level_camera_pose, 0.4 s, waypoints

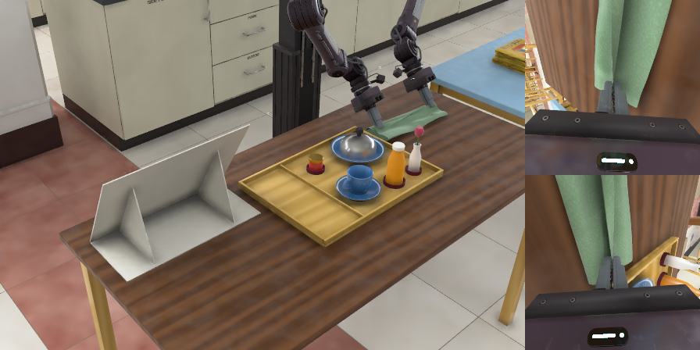R 380 1035 1830, 41 73 -55, 43 -69 -59, 2. L 582 1034 1976, 40 73 -55, -43 68 59, 2. Base. Camera 1062, 0 56 83, 100 1 0
R595759707541573445543431441002 L645759744540573445457568559002 B500500500

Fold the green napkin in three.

R595759707540573445543431441014 L646759744540573445457568559015
